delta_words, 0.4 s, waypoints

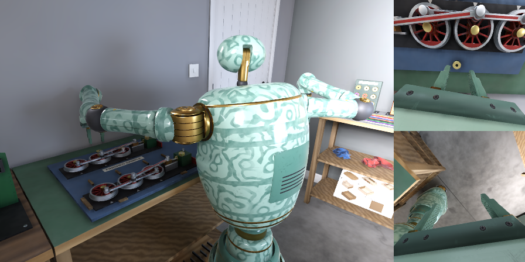R 546 377 1224, 1 100 2, 94 -1 35, 98. L -461 424 1051, 0 100 -1, -83 -1 -56, 42. Base. Camera 508, 0 33 94, 100 -1 0

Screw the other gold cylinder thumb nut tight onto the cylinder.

R up 1 near 1 ccw 1 L left 4 down 22 away 8 tipaway 1 tipleft 1 open 1 B500500500
